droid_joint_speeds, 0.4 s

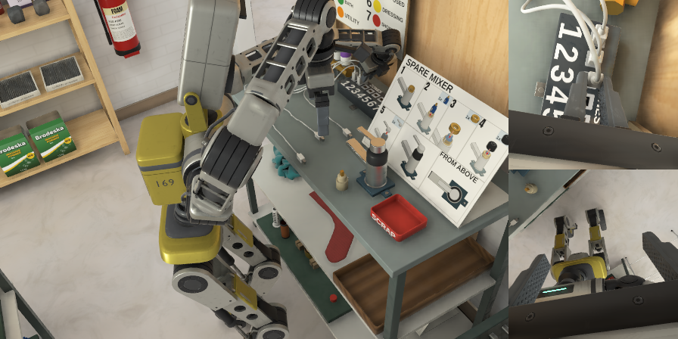R joints 163 32 -116 87 -31 112 -127, 301 -162 460, 0 0 -100, 0 -100 0, 110. L joints 93 35 -108 40 -103 96 -62, 547 477 86, -21 46 -87, 91 41 0, 15. Torso joints 403. Base. Camera 203 -975 1085, -4 73 -68, 99 -5 -12

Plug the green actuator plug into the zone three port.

[0.00, 0.00, 0.00, 0.00, 0.00, 0.00, 0.00, 0.00, -0.03, 0.01, -0.01, 0.01, 0.00, -0.03, 0.02, 1.00, 0.000, 0.000, 0.000, 0.000]
